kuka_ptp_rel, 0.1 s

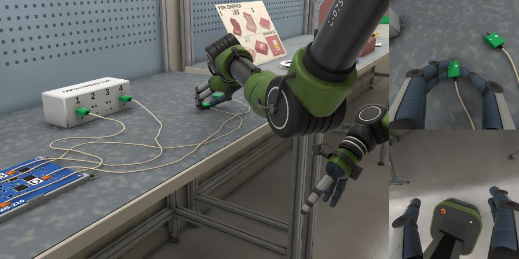R joints -8 -6 89 58 -83 65, 432 -37 682, 21 34 -92, 33 -91 -26, 126, tips 0 -75 146, 12 74 147, -12 74 147. L joints -11 27 76 29 -61 72, 777 74 880, 73 12 -67, -4 -98 -21, 20, tips 0 19 146, 12 -17 147, -12 -18 147. Torso joints 585. Camera -178 629 1190, 83 -44 -33, -48 -88 -3

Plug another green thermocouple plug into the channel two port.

L: GRIP(0.0)
L: SET_thumb({thumb_x 0.0, thumb_y -7.2, thumb_z -3.9})
L: SET_index({index_x 0.0, index_y 5.8, index_z -2.0})
L: SET_middle({middle_x 0.0, middle_y 6.0, middle_z -2.8})
